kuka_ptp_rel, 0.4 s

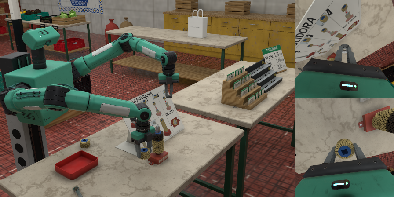R joints 108 18 -125 67 -62 70 -117, 735 -151 124, 0 1 -100, 42 91 1, 57. L joints 121 29 -125 70 -59 83 143, 716 260 267, 0 0 -100, 92 39 0, 16. Torso joints 581. Base. Camera 1284 -1366 919, -37 86 -36, 92 38 -3

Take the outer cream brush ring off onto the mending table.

R: PTP_REL {A1 -7.16, A2 -0.46, A3 0.74, A4 -1.99, A5 -4.38, A6 -3.99, A7 0.57}
R: GRIP(53.0)
L: PTP_REL {A1 0.04, A2 0.03, A3 -0.01, A4 0.10, A5 -0.01, A6 -0.02, A7 0.06}
L: GRIP(0.0)
